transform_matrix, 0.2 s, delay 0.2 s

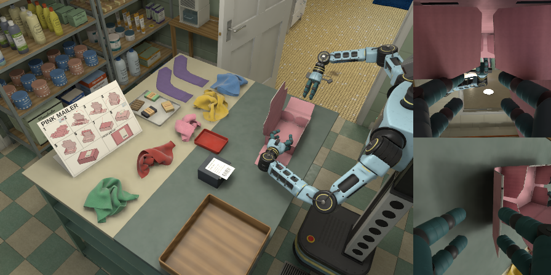R 475 -271 95, -2 70 -71, -2 71 70, 35, tips 18 -25 131, 19 25 131, -19 25 131, -19 -26 131. L 467 98 90, 3 -99 -15, 100 2 1, 36, tips 18 25 130, 19 -27 130, -19 -31 131, -19 31 131. Base. Camera 211 1220 1233, 36 -58 -73, -84 -54 1
right matrix: -1.000 -0.022 -0.018 0.475 -0.029 0.709 0.705 -0.271 -0.003 0.705 -0.709 0.095; gripper: 0.035; thumb: 0.018 -0.025 0.131; index: 0.019 0.025 0.131; middle: -0.019 0.025 0.131; ring: -0.019 -0.026 0.131
left matrix: 0.011 1.000 0.025 0.467 0.146 0.023 -0.989 0.098 -0.989 0.014 -0.146 0.090; gripper: 0.036; thumb: 0.018 0.025 0.130; index: 0.019 -0.027 0.130; middle: -0.019 -0.031 0.131; ring: -0.019 0.031 0.131
base: 0.000 0.000 0.000

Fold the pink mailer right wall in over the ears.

right matrix: -1.000 -0.021 -0.019 0.482 -0.029 0.710 0.704 -0.269 -0.001 0.704 -0.710 0.082; index: 0.019 0.026 0.131; middle: -0.019 0.026 0.131; ring: -0.019 -0.026 0.132
left matrix: 0.001 1.000 0.022 0.467 0.139 0.021 -0.990 0.098 -0.990 0.004 -0.139 0.081; gripper: 0.046; thumb: 0.018 0.031 0.131; index: 0.019 -0.031 0.131
